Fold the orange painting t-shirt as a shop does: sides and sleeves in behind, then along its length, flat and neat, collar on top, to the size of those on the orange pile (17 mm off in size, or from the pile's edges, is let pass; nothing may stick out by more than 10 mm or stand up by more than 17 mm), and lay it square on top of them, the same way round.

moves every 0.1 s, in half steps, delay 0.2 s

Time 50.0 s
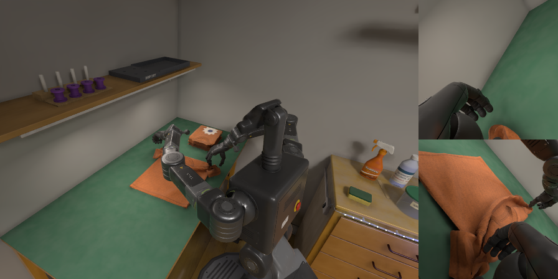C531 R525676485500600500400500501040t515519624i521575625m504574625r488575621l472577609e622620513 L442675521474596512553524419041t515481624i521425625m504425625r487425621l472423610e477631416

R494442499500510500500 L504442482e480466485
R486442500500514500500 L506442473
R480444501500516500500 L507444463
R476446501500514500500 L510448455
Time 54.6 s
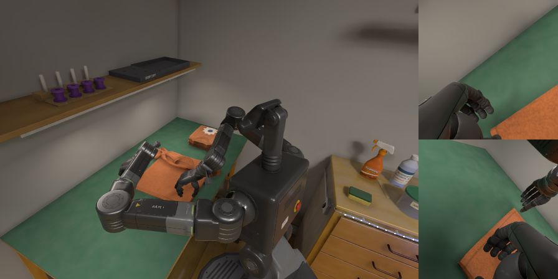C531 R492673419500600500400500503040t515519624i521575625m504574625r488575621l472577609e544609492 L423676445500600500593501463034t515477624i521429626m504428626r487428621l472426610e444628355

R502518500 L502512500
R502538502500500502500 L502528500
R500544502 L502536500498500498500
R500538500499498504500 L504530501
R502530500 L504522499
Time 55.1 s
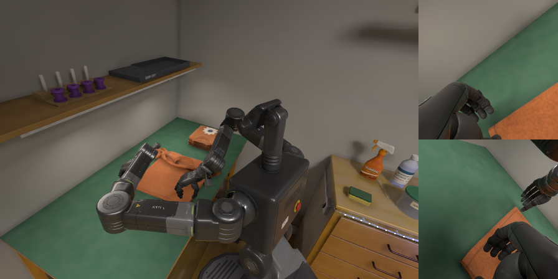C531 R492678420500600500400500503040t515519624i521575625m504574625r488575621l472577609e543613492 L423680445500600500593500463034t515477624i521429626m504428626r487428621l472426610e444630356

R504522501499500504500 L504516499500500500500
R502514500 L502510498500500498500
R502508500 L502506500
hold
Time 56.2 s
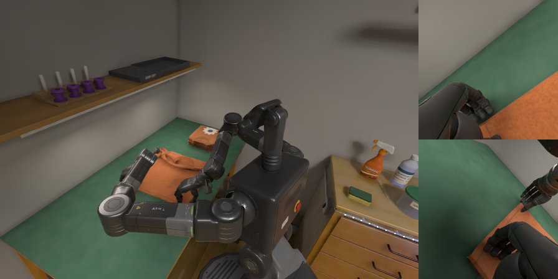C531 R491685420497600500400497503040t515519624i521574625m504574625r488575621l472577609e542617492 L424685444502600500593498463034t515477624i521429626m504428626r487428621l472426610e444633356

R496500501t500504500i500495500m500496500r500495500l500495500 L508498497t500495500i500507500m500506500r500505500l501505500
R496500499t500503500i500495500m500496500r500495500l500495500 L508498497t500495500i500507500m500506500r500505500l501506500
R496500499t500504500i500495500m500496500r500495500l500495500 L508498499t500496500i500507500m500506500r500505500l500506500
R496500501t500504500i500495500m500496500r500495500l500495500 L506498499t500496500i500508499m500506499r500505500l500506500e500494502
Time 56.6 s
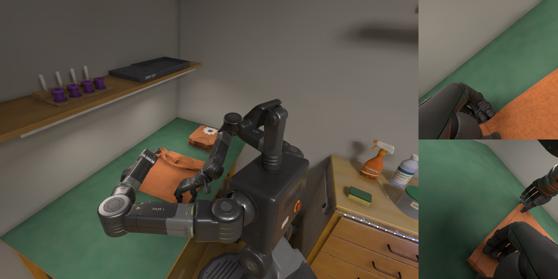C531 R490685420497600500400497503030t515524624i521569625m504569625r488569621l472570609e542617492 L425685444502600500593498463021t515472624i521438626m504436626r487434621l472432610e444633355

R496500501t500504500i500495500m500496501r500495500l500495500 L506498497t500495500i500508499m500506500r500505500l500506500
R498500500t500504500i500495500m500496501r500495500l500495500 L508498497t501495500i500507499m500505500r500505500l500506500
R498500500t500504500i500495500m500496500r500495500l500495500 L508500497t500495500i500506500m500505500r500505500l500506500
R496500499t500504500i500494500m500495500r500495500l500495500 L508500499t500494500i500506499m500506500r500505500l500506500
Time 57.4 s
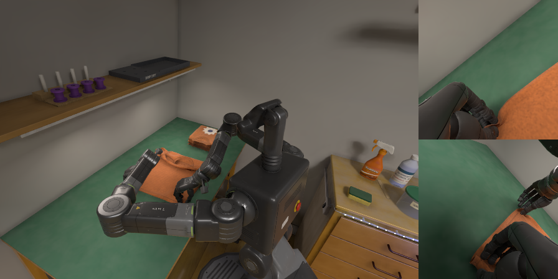C531 R487685420497600500400497503011t515532625i521558626m504558625r488556622l472557609e541617491 L427685443502600500593498463000t515463625i522449626m504448627r487447622l472448609e444632354

Rt500506500i500492498m500495500r500495500l500495500 Lt503473489i498516494m501509495
R502502500t500507500i500492498m500494500r500495500l500496500 Lt505460478i497524488m502514492
Rt500503499m500494499l500497500 Lt506456475i497526487m502515492
Rt500508498i500497499m500497499
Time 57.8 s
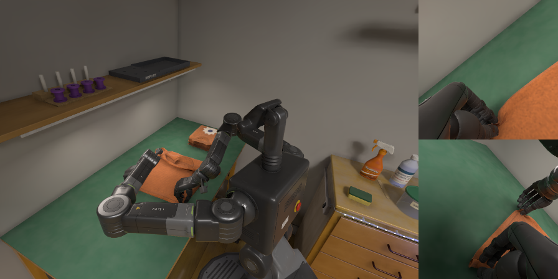C531 R487685420497600500400497503004t515534626i521553626m504554626r488550622l472552609e541617491 L427685443502600500593498463000t515462626i521449626m504449627r487453622l472451609e444632354

Rt502523492i499490496m501494497
Rt504538484i498483493m501491495
Rt506546475i497477488m501488493
L502500500
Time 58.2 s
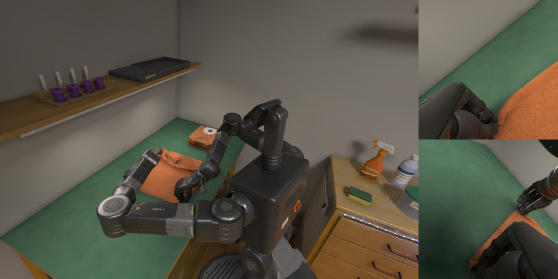C531 R487685420497600500400497503000t515535626i522550626m504551626r488547622l472549609e541617491 L427685443502600500593498463000t515461625i522449626m502451626r487453622l472451609e444632354

Rt506546475i498477488m502487493
hold
hold
hold
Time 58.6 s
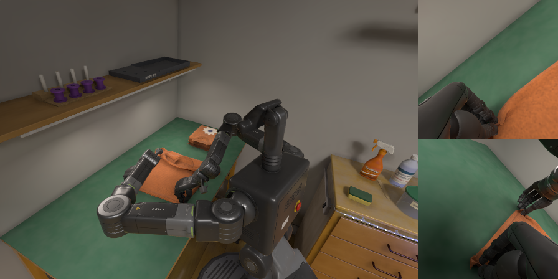C531 R487685420498600500400498503000t515536626i521551626m503551626r488547622l472549609e541617491 L427685443502600500593498463000t515461625i522449626m502451626r487453622l472451609e444632354

R500490498 L500488498
R499480494 L499478496
R497470490 L495468493
R496464485 L493466489
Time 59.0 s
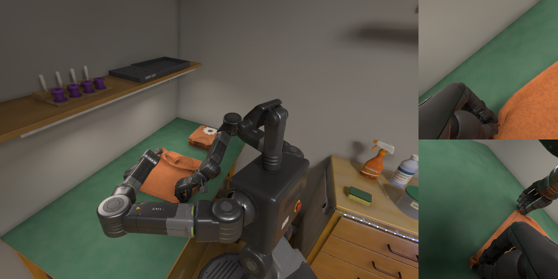C531 R487685420498600500400498503000t516537626i521551626m505551626r488547622l472549609e541617491 L427685443502600500593498463000t515461625i522449626m502451626r487453622l472451609e444632354

R496464483 L494464487
R493466481 L492466483
R487470476 L487468476
R484470468 L482468471
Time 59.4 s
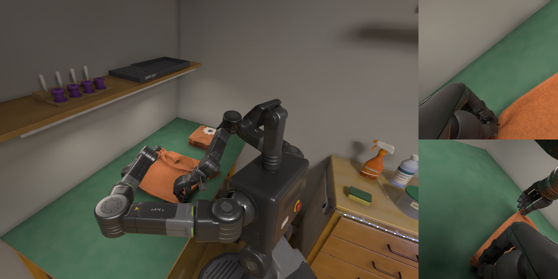C531 R486678417498600500400498502000t516537626i521551626m505551626r488547622l472549609e540613489 L425679441502600500593498463000t515461625i522449626m502452626r487453622l472451609e444629352

R482470459 L481468465
R478472456e471504464 L477470460e501482462
R476478454e469522463 L478476458
R478484455e471522464 L477482460
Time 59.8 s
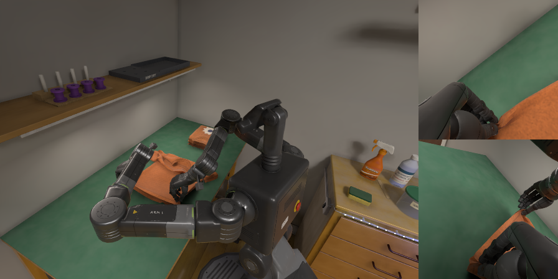C531 R482673411498600500400498503000t516537626i521551626m505551626r488547622l472549609e536610484 L422673435502600500593498463000t515461625i522449626m502452626r487453622l472451609e444627346

R478490456500500502500e473510460 L477490460
R480498459e476504458 L479496461
R480504459e476510458 L481504463
R481510461e477528462 L481510465
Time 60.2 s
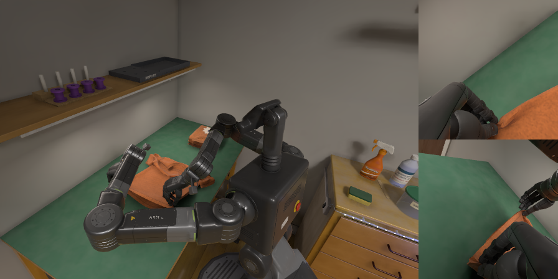C531 R476669401498600500400498503000t516537626i521551626m505551626r488547622l472549609e529613474 L416670426502600500593498463000t515461625i522449626m502452626r487453622l472451609e445625336

R483516461e477544462 L481516465
R483518463e481538465 L483518465
R485522466e483528463 L484522468
R486526468e485534464 L486524470
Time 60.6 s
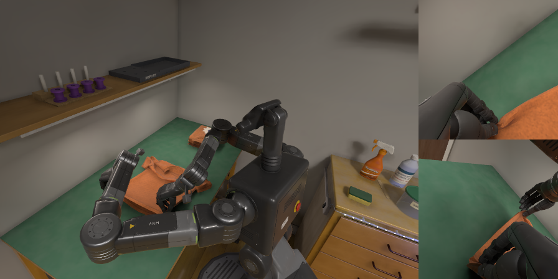C531 R472672392497600500400497503000t516537626i521551626m505551626r488547622l472549609e524619466 L411672419502600500593498463000t515461625i522449626m502452626r487453622l472451609e446626330

R486528468e487546466 L488526472
R488528472e488544468 L489528474
R491524477e492542473 L489526476
R493522481e495544475 L493522481
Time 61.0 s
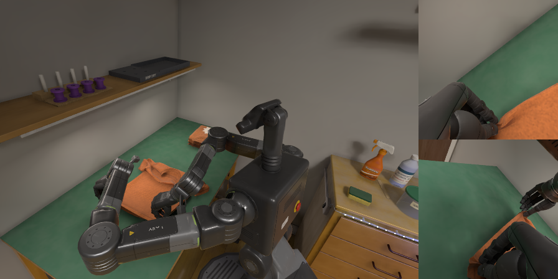C531 R468678386498600500400498502000t516537626i521551626m505551626r488547622l472549609e522627460 L408678412502600500593498463000t515461625i522449626m502452626r487453622l472451609e448628325

R495514489e498532484 L498512488
Re499514492
hold
hold
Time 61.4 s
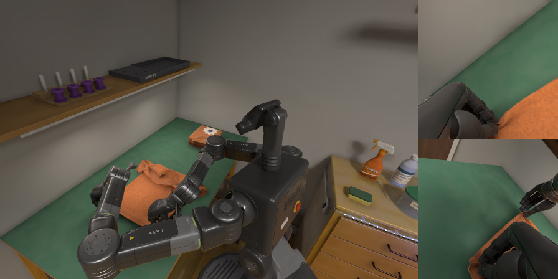C531 R466682382497600500400497503000t516537626i521551626m505551626r488547622l472549609e521633457 L406682409502600500593498463000t515461625i522449626m502452626r487453622l472451609e449629323

hold
hold
R506498499t505541478i498478489m500489494r500502500l500502500
R508498499t502522490i499495497m499501497r499508501l498508501
R510500499t500495498i500512499m499511498r499518501l498519501
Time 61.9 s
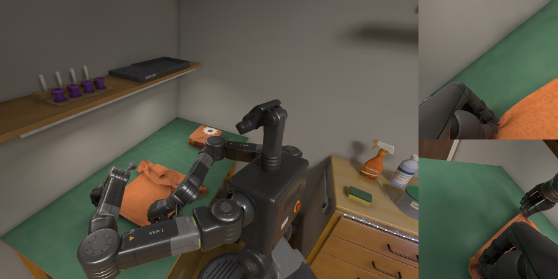C531 R467682382497600500400497503000t515537626i521551626m505551626r488547622l472549609e521633457 L406682409502600500593498463000t515461625i522449626m502452626r487453622l472451609e449629323

R510500501t500483500i500519500m500515500r500521500l500520500
R510500501t500479500i500520499m500517500
R510500499t500486500i500512500m500512501r501509499l501508499
R510500499t500496500i500503500l501505500 L502498500
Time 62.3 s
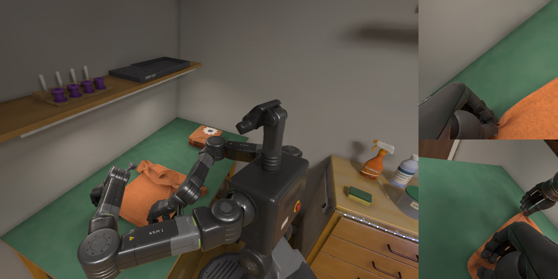C531 R468682382497600500400497503028t515525625i521569626m504567625r487569622l471570610e521633457 L407682409502600500593498463000t515461625i522449626m502452626r487453622l472451609e449629323

R508500499
R508500501r500501500
R508496501
R508476503
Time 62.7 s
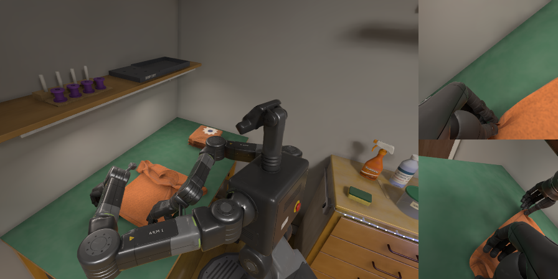C531 R469683382497600500400497503037t515521625i521572626m504573625r488572622l472575610e521633458 L406682409502600500593498463000t515460625i522449626m502452626r487453622l472451609e448629323

R508456503
R507446507 L502496500
R507448511
R506462515500504500500
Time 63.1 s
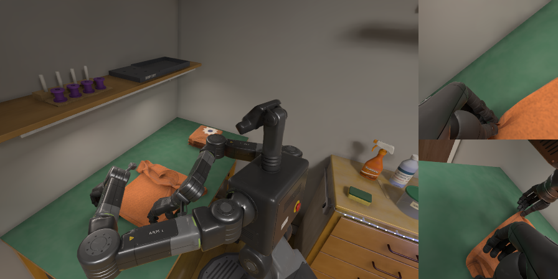C531 R470676383497600500400497503036t515521625i521572626m504573625r488573622l472575610e521630459 L406682409502600500593498463000t515460625i522449626m502452626r487453622l472451609e448629323

R507478519500508500500
R507488525500510498500e504486513
R506490531500510498500e506474517
R504490541500512500500e509474523
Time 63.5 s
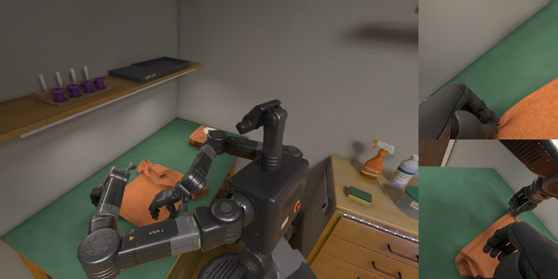C531 R471671386497600500400497506036t515521625i521572626m504573625r488573622l472575610e522627461 L406682409502600500593498463000t515460625i522449626m502452626r487453622l472451609e448629323

R503492549500512500500
R500494561500514500500
R498494568500514498500
R497494576500514498500
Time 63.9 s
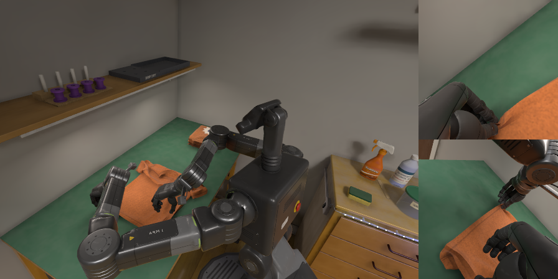C531 R471670397498600500401498516036t515521625i521572626m504573625r488573622l472575610e525623468 L406682409502600500593498463000t515460625i522449626m502452626r487453622l472451609e448629323

R496494582500512498500
R494494588500512500500
R491494594500514500500
R490496600500514500500
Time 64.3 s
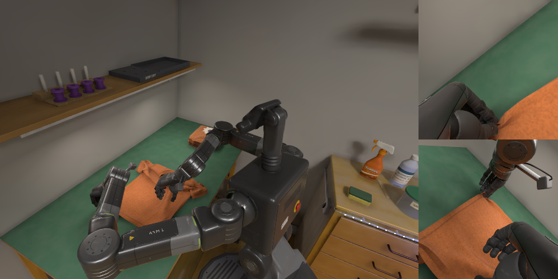C531 R470669413499600500403499525036t515521625i521572626m504573625r488573622l472575610e531622479 L406682409502600500593498463000t515460625i522449626m502452626r487453622l472451609e449629323

R490496602500512498500
R492496602500510498500e542508548
R490496600500510500500
R490498598500510500500
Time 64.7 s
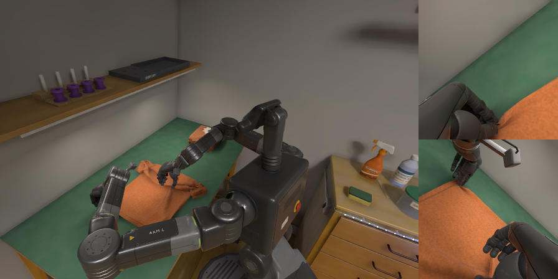C531 R468668434500600500406500533036t515521625i521572626m504573625r488573622l472575610e539622490 L406682409502600500593498463000t515460625i522449626m502452626r487453622l472451609e449629323

R491498592500510500500
R492496586500510500500
R494496574
R496496546502504500500
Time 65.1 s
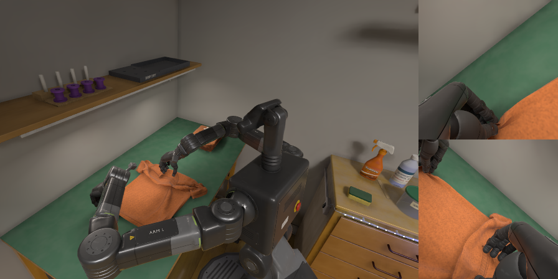C531 R466668453500600500408500540036t515521625i521572626m504573625r488573622l472575610e547623497 L406682409502600500593498463000t515460625i522449626m502452626r487453622l472451609e449628323

R500498516
hold
hold
hold
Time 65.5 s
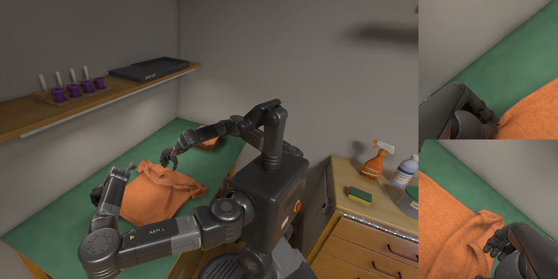C531 R465668459500600500409500541036t515521625i521572626m504573625r488573622l472575610e549623499 L406682409502600500593498463000t515460625i522449626m502452626r487453622l472451609e449628323

R504520499
R504544499
R504554499m500499500
R504546499500500502500
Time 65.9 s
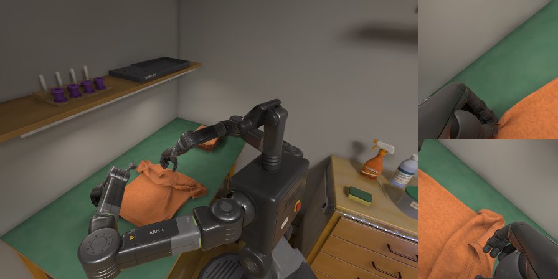C531 R465673458500600501409500541036t515521625i521572626m504573625r488573622l472575610e549625499 L406682409502600500593498463000t515460625i522449626m502452626r487453622l472451609e449628323

R504538499
R504534499
R502526498
R502520498500500502500
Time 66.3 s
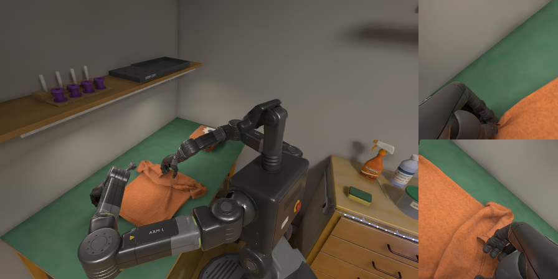C531 R465682458500600500409499541036t515521625i521572626m504572625r488573622l472575610e550630499 L406682409502600500593498463000t515460625i522449626m502452626r487453622l472451609e449628323

R502512498
R504506501
hold
R502502500
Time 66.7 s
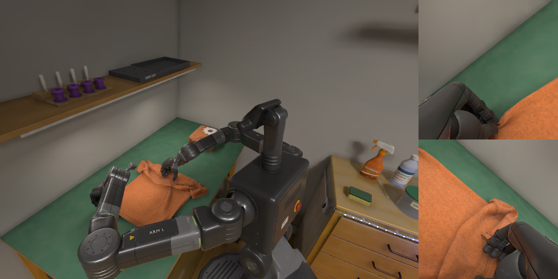C531 R465685458499600500409499541036t515521625i521572626m504572625r488573622l472575610e550632499 L406682409502600500593498463000t515460625i522449626m502452626r487453622l472451609e449628323

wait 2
Rt500504500i500496500m500497500r500497500l500499500
R502500498t500506500i500494500m500495500r500495500l500496500
Ri500494500m500495500r500495500
R504500501t500507500i500494500m500495500r500495500l500496500
Rt500506500i500494500m500495500r500495500l500495500
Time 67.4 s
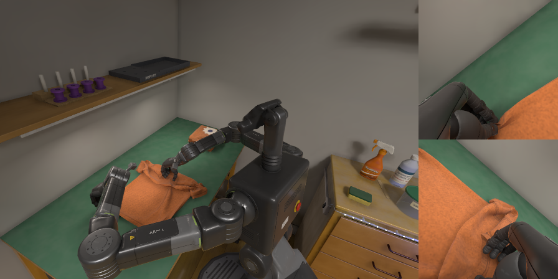C531 R465685458499600500409499541030t515523625i521568626m504568625r488569622l472572610e550632499 L406682409502600500593498463000t515460625i522449626m502452626r487453622l472451609e449628323

Rt500507500i500493500m500495500r500495500l500495500
R502500500t500507499i500493499m500495500r500495500l500494500
Rt500508499i500493499m500495500r500495500l500494500
Rt500508499i500493500m500495500r500495500l500494500
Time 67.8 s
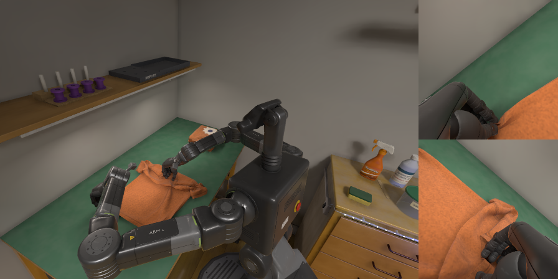C531 R465685458499600500409499541019t515528625i521561626m504563625r488563622l472567610e550632499 L406682409502600500593498463000t515460625i522449626m502452626r487453622l472451609e449628323

Rm500494500r500495500l500493499
Rt500506500i500494500m500494500r500495500l500493499
Rt500505500i500492499m500494500r500495500l501494500
Rt500506500i500492498m500494500r500495500l501495500
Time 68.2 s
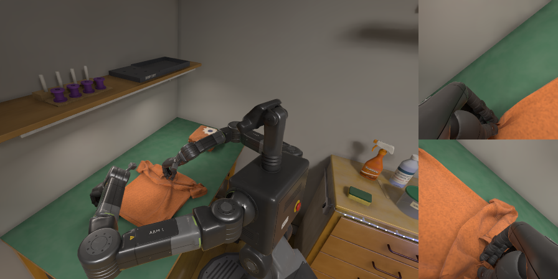C531 R465685458499600500409499541006t515535625i521555626m504556626r488557622l472558609e550632499 L406682409502600500593498463000t515460625i522449626m502452626r487453622l472451609e449628323

Rt500508499m500493499r500495500l500495500
Rt500506499m500498499r500494500l500495500
Rt502521492i499488495m501494496
Rt504535483i497481491m501490494
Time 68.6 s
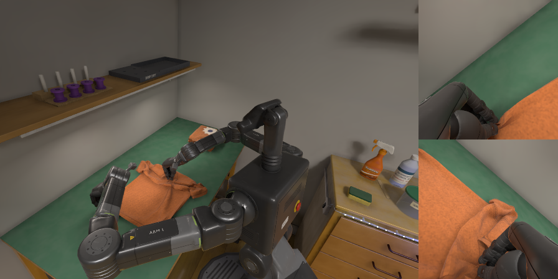C531 R465684458499600500409499541000t515536626i521551626m504552627r488551622l472551609e550632499 L406682409502600500593498463000t515460625i522449626m502452626r487453622l472451609e449628323

Rt506544475i496475487m501487493
hold
hold
hold
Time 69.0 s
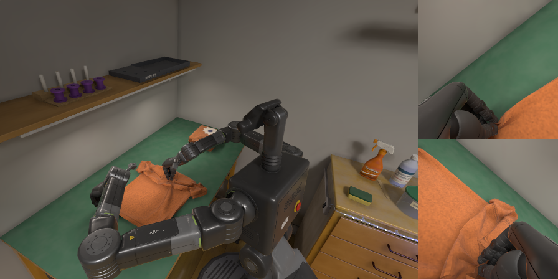C531 R465685458499600500409499541000t515538625i522550626m502550625r488547622l472549609e550632499 L406682409502600500593498463000t515460625i522449626m502452626r487453622l472451609e449628323

R504488503t506542476
R504476503
R505464507
R507460509m503490495
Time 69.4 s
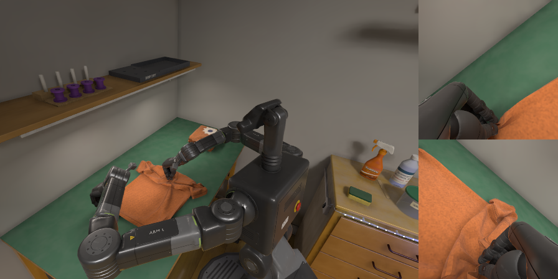C531 R465684458499600500409499541000t515540625i522551626m502548624r488547622l472549609e550631499 L406682409502600500593498463000t515460625i522449626m502452626r487453622l472451609e449628323

R510458516
R511462522
R514466530
R516470532
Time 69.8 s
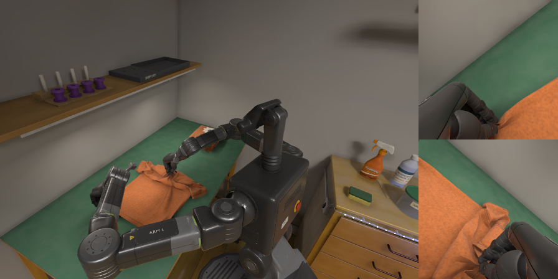C531 R466676460499600500409499541000t515540625i522551626m502548625r488547622l472549609e552626501 L406682409502600500593498463000t515460625i522449626m502452626r487453622l472451609e449628323

R516474532
R514478528
R510488518
hold
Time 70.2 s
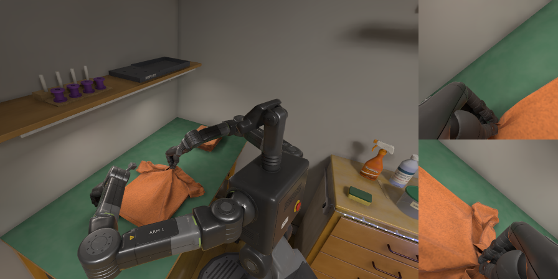C531 R468671466499600500409499541000t515540625i522551626m502548625r488547622l472549609e556624504 L406682409502600500593498463000t515460625i522449626m502452626r487453622l472451609e449628323

hold
hold
hold
hold
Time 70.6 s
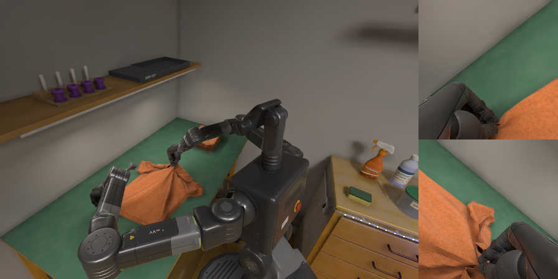C531 R469670468499600500409499541000t515540625i522551626m502548625r488547622l472549609e558624505 L406682409502600500593498463000t515460625i522449626m502452626r487453622l472451609e449628323

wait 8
R504498503
R504506503
R505518505
R505528505
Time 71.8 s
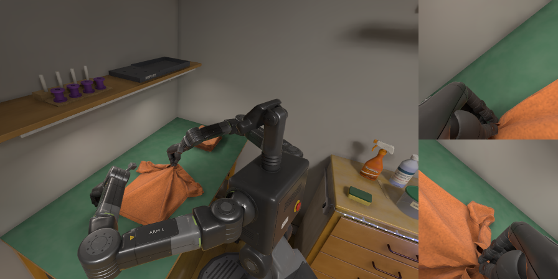C531 R469670468499600500409499541000t515540625i522551626m502548625r488547622l472549609e558624505 L406682409502600500593498463000t515460625i522449626m502452626r487453622l472451609e449628323

R505532507
R503532506
R505532507
R505530507
